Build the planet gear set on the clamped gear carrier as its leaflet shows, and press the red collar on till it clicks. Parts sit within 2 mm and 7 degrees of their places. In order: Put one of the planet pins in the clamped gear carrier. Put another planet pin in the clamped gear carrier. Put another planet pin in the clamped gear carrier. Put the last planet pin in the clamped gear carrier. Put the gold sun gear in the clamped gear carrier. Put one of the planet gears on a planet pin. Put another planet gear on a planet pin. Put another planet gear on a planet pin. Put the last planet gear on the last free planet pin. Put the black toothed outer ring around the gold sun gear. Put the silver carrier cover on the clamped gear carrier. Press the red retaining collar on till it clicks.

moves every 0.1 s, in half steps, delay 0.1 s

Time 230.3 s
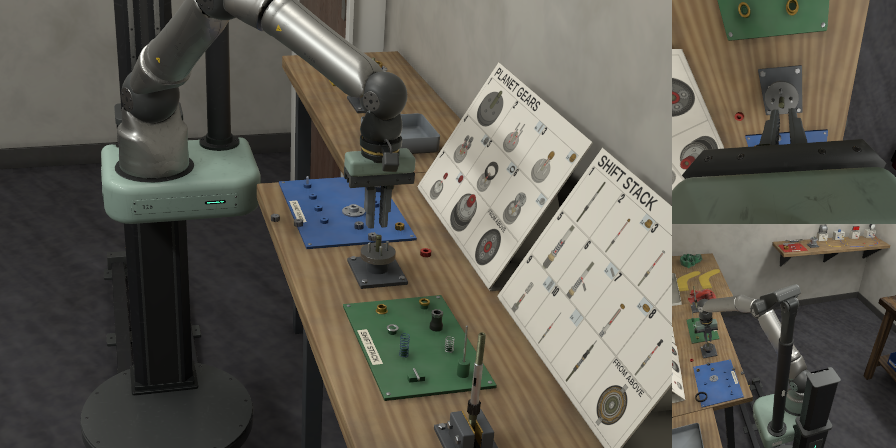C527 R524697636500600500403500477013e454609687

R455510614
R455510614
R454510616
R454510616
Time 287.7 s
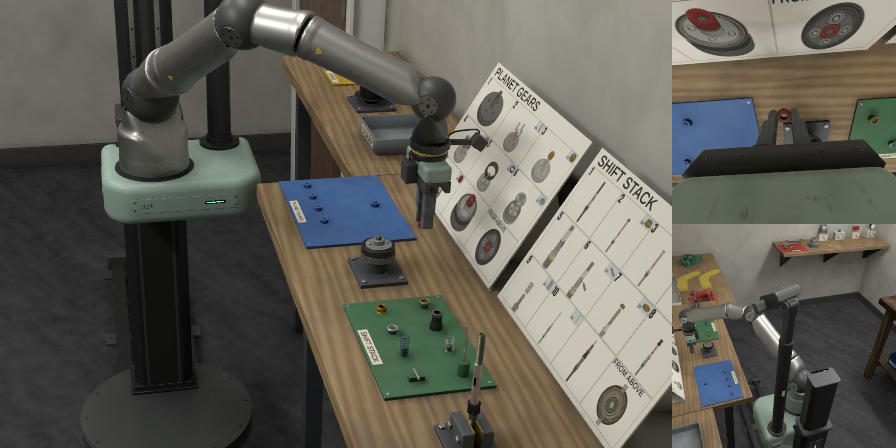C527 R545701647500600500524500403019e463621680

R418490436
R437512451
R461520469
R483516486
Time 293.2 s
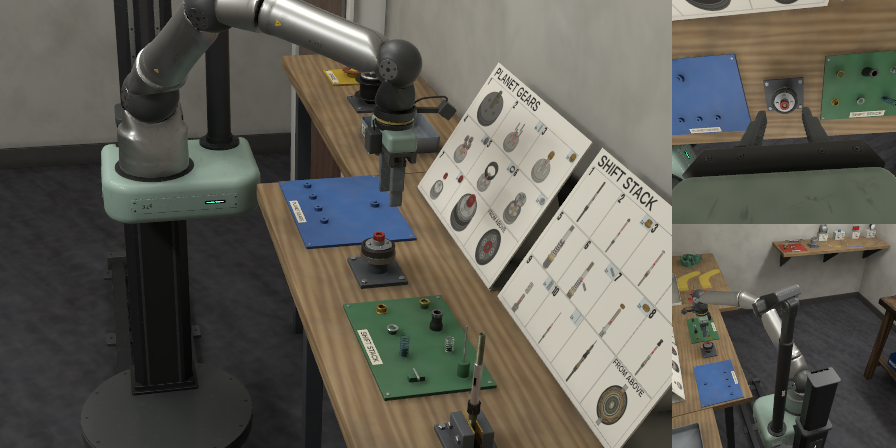C527 R530683633500600500524500403051e452615678

hold
hold
hold
hold
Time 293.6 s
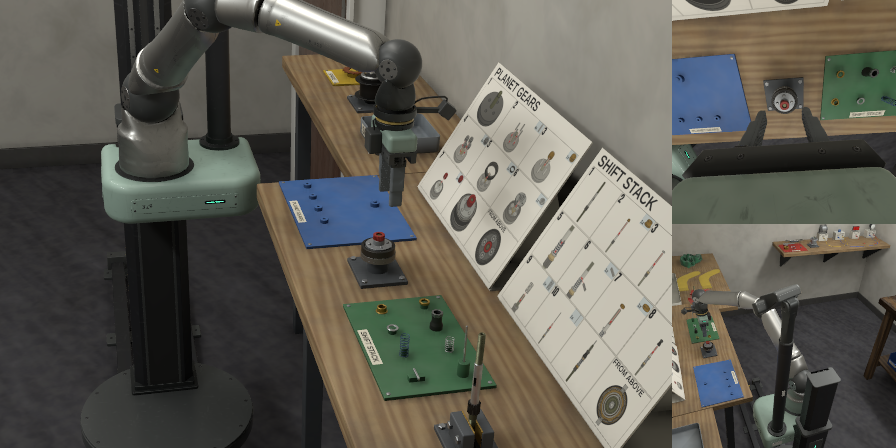C527 R530683633500600500524500403051e452615678

done
